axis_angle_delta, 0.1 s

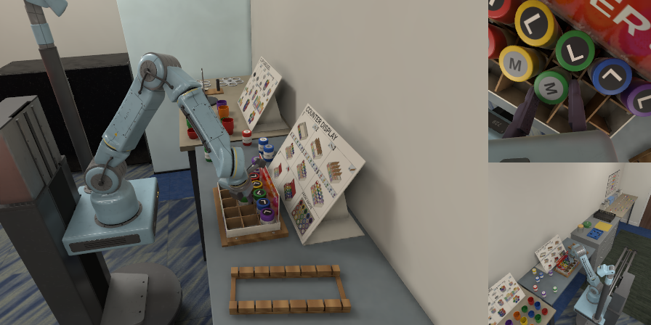R 514 -175 68, 30 29 -91, 71 -70 1, 41. Base. Camera 388 -971 694, 12 84 -52, 98 -17 -4

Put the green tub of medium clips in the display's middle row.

position: 0.0 0.0 -0.3; gripper: 3.2
